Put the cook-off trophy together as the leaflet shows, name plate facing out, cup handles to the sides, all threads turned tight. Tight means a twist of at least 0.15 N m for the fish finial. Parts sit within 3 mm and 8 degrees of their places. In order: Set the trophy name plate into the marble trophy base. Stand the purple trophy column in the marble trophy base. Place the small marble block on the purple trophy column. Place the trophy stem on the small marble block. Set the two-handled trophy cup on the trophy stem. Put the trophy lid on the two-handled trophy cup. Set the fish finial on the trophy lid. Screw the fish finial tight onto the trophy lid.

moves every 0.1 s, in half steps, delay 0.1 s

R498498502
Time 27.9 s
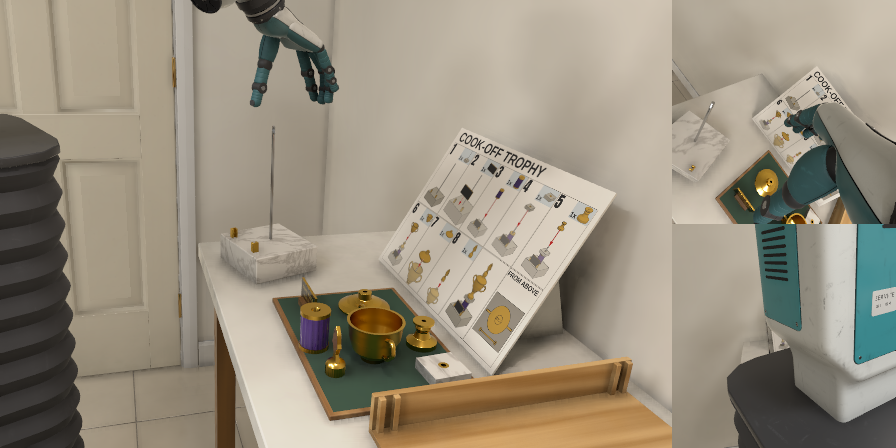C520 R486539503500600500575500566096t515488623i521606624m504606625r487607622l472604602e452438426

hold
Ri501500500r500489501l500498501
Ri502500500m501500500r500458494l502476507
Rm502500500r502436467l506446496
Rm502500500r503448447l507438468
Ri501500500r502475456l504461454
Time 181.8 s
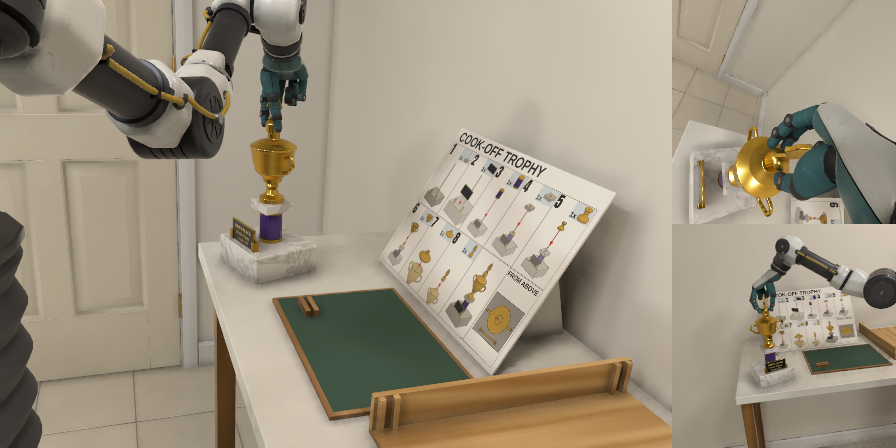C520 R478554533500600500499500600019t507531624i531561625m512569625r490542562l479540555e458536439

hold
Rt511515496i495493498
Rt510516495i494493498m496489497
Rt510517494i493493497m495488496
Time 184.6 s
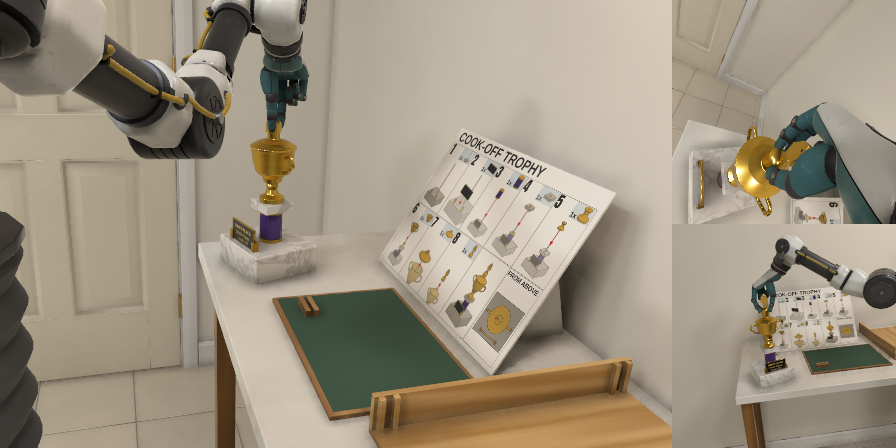C520 R479554533500600500499500600020t519530625i521567625m505563626r490542562l479540555e458536439

Rt501499500i498501500m497500500
Rt501496500i499504500m496503500
Rt500495500i501504500m496504500
Rt495496500i506501500m501505500
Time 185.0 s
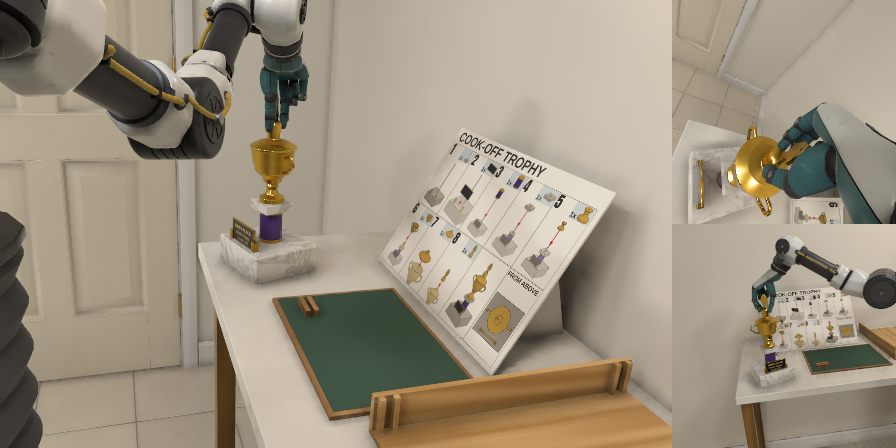C520 R478554533500600500499500600021t522529625i517569625m501562626r490542562l479540555e458536439

Rt488498500i511497500m508507500
Rt484500500i513494500m513507500
Rt488503500i510493500m511504500
Rt496508499i503492499m506498499
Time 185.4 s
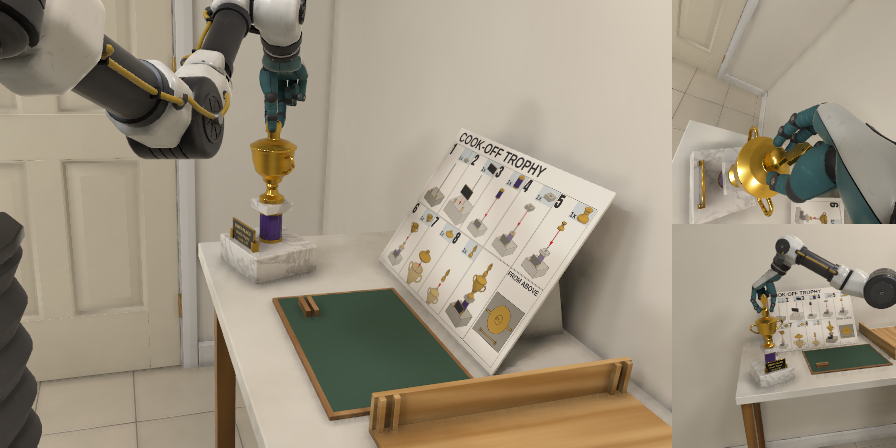C520 R478554533500600500499500600028t512525625i527568625m506569626r490542562l479540555e458536439

Rt504515497i497490498m501492498
Rt507519495i494489497m498488497
Rt510516497i495493498m497488497
Ri495493498
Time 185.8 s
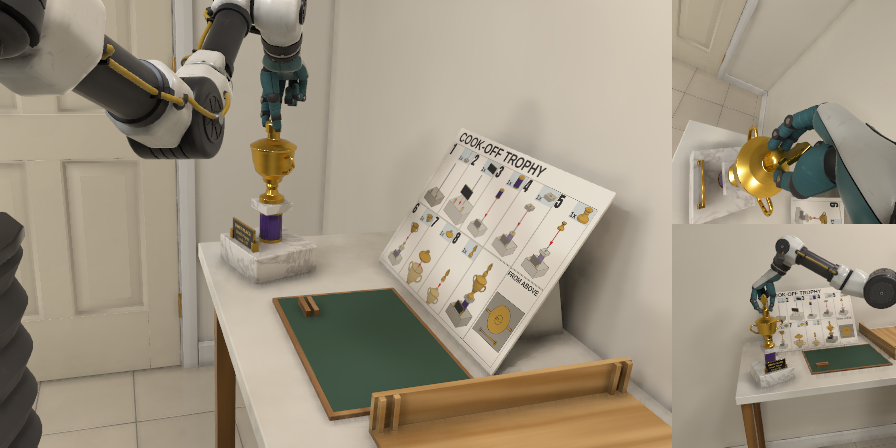C520 R478555533500600500499500600017t508531624i530560625m513568625r490542562l479540555e458536439

Rt510515496i494494498
Rt510516495i494494498m496489497
Rt510517494i493494497m495488496
Rt509518494i493493497m494488497
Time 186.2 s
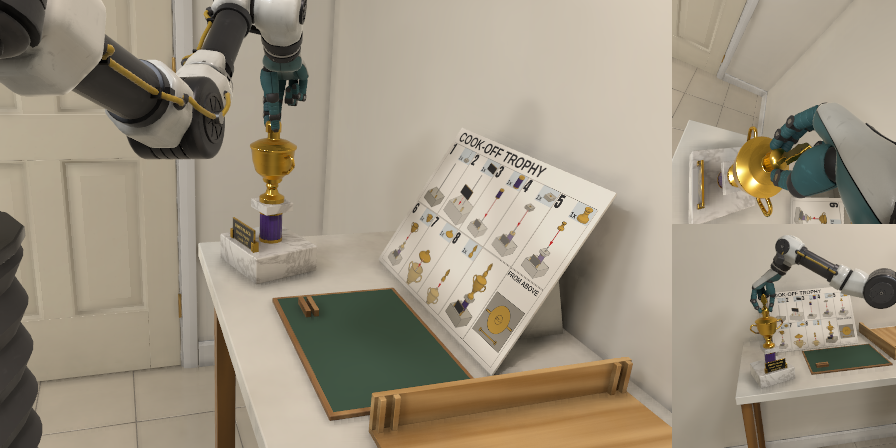C520 R478554533500600500499500600019t512530625i527563625m511566626r490542562l479540555e458536439

Rt508519494i493492497m495488497
Rm496488497
Ri496490497m498488496
Rt502500500i498501500m498498500
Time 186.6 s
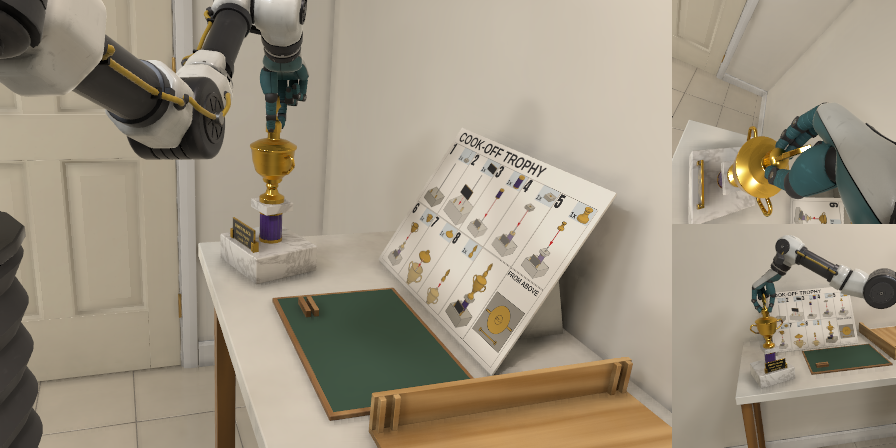C520 R478554533500600500499500600019t520530625i519566625m503562626r490542562l479540555e458536439

Rt502497500i499504500m497502500
Rt501496500i500504500m497503500
Rt497496499i504502499m499504499
Rt491497500i509499500m505507500
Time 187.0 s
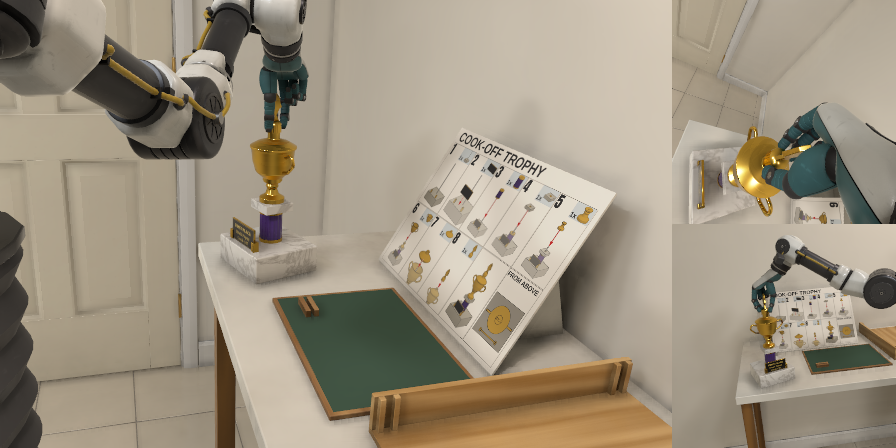C520 R478554533500600500499500600023t523528625i517570625m499562626r490542562l479540555e458536439

R498498498t486499500i513495500m511508500
Rt486501500i512493500m513506500
Rt492505499i506493499m509501499
Rt500512498i499491499m503494499
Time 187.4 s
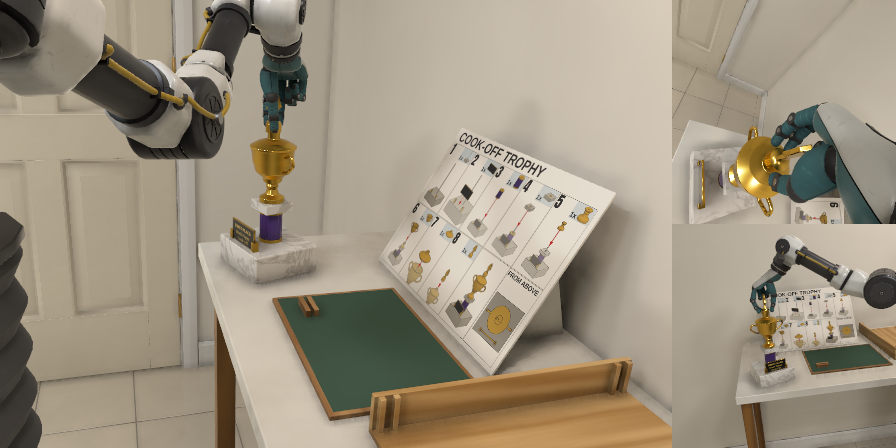C520 R478555533500600500499500600028t510526625i530566625m509570626r490542562l479540555e458536439

Rt506519497i494489498m499489498
Rt511516497i494491498m497487497
Ri495493498
Rt510515496i495494498
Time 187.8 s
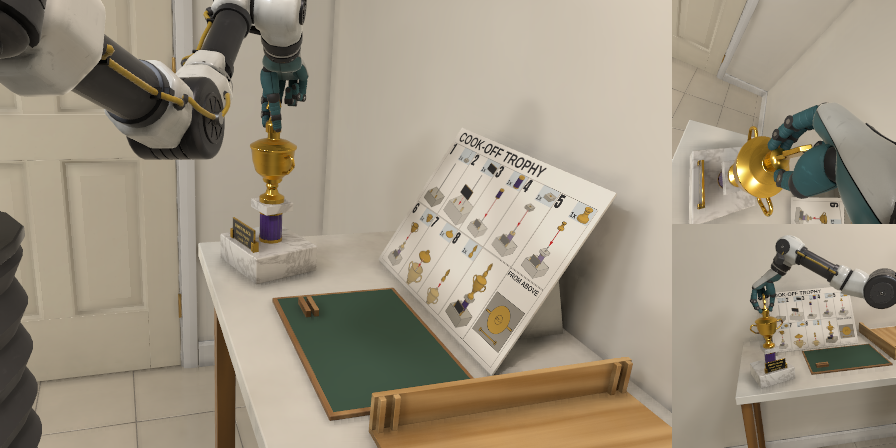C520 R478555533500600500499500600017t508532625i530561625m513568625r490542562l479540555e458536439

Rt509516495i494494497m496489496
Rt509517494i493493497m495489497
Rt509517494i493493497m494488497
Rt508518494i493492497m495487497
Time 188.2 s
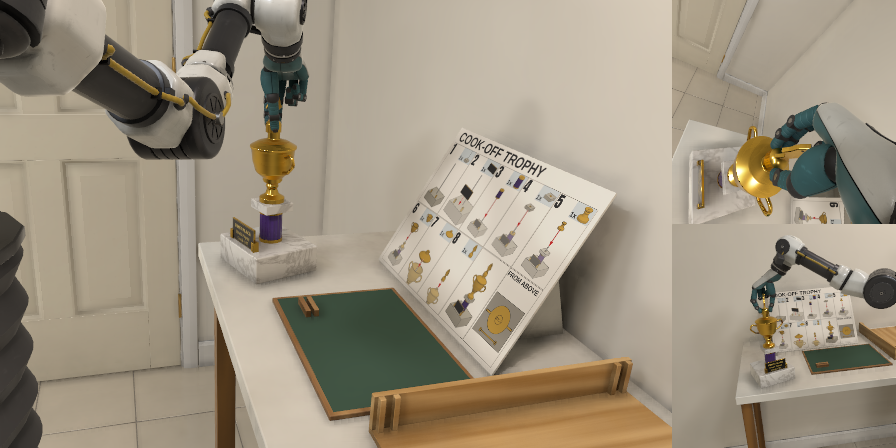C520 R479555533500600500499500600019t514531625i526564625m510566625r490542562l479540555e458536439

Rt507519494i494491497m496487497
Ri495490497
Rt502500500i497500500m497498500
Rt501498500i499502500m496501500
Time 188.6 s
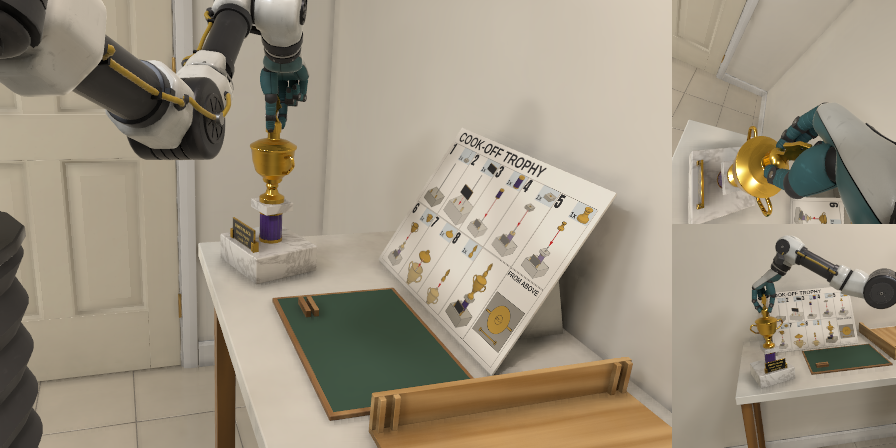C520 R479555533500600500499500600018t522531625i518567625m503561626r490542562l479540555e458536439

Rt501495500i500504500m496503500
Rt499496500i502503500m498503500
Rt494496500i507500500m503506500
Rt487499500i512496500m509507500
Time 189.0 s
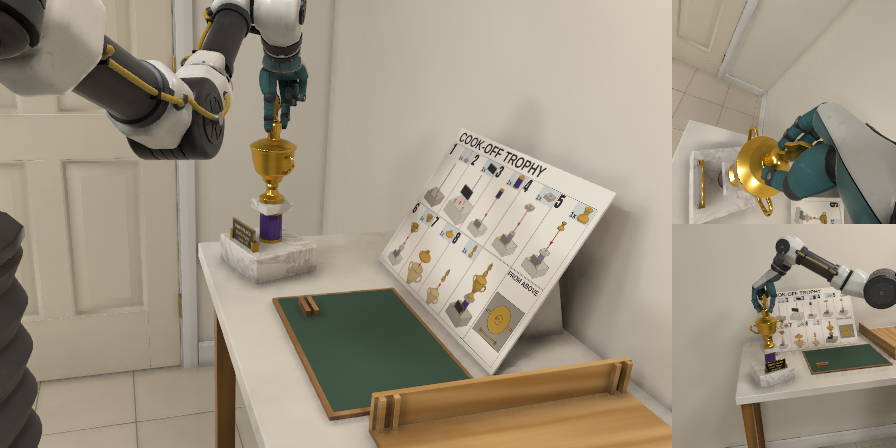C520 R478555533500600500499500600025t523527625i518571625m499563626r490542562l479540555e458537439

Rt485501500i513493500m513507500
Rt489504499i508493499m511503499
Rt497509499i501492499m505497499
Rt504516497i495490498m500491498
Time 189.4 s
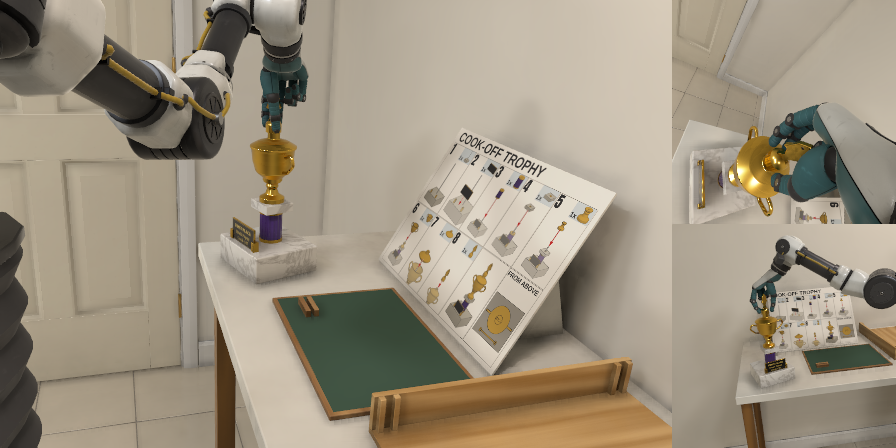C520 R478555533500600500499500600026t507527625i532565625m511571626r490542562l479540555e458536439

Rt507519496i494489498m498488498
Rt511515497i495492498m497488497
Ri495493498
Rt511516495i494494497m496489496
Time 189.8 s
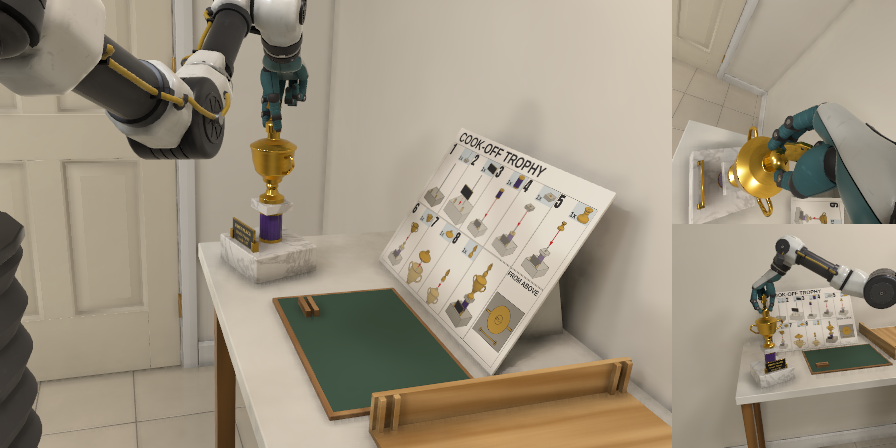C520 R478554533500600500499500600018t508531625i530561625m513567626r490542562l479540555e458536439

Rt510517495i494494497m495488496
Rt510517494i493493496m495488496
Rt510518494i493492497m495487497
Ri493491497m495487497
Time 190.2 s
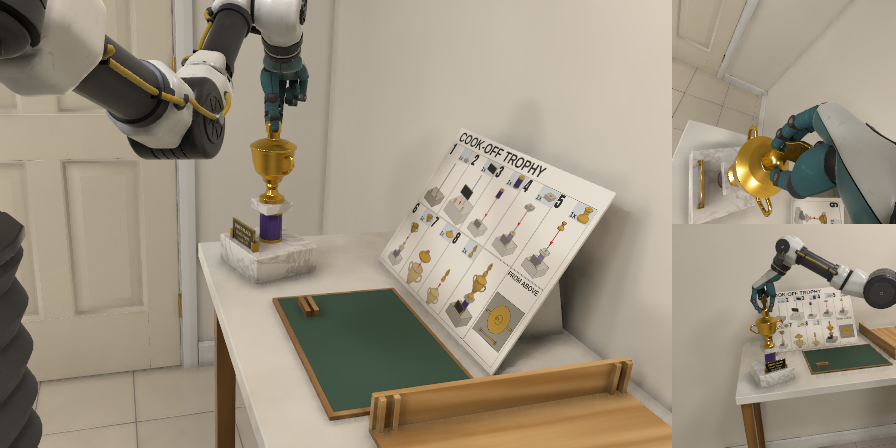C520 R479555533500600500499500600020t513530625i525565625m509566626r490542562l479540555e458536439

Rt507519494m496487497
Ri496490497m498488496
Rt503500500i498501500m497498500
Rt503496500i499504500m496502500
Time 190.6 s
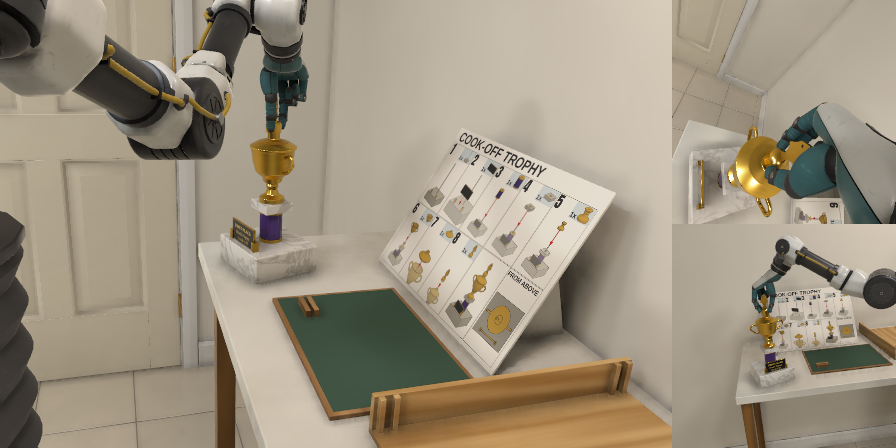C520 R478555533500600500499500600019t520530625i518567625m502561626r490542562l479540555e458536439

Ri501504500
Rt498496499i505502499m501505499
Rt490497500i510498500m507507500
Rt485500500i513494500m512508500
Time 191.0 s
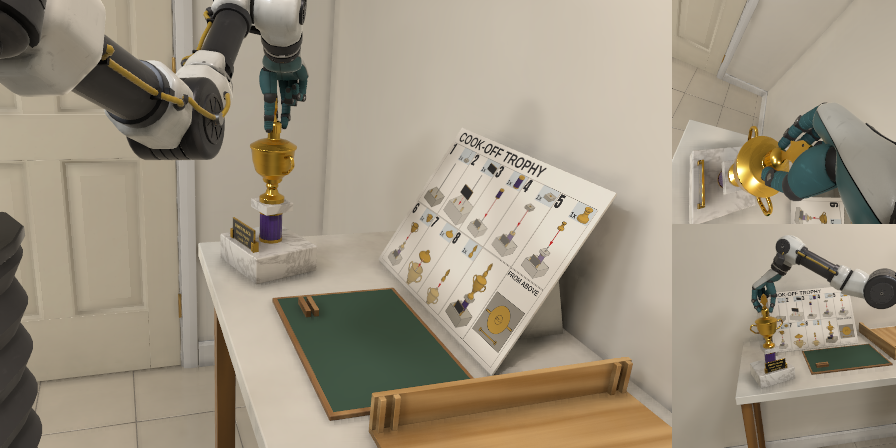C520 R478555532500600500499500600026t522526625i518571625m499563626r490542562l479540555e458537439

Rt486502500i511493500m512506500
Rt494507499i505492499m508499499
Rt502514498i498491499m502492499
Rt507519497i494489498m498488498
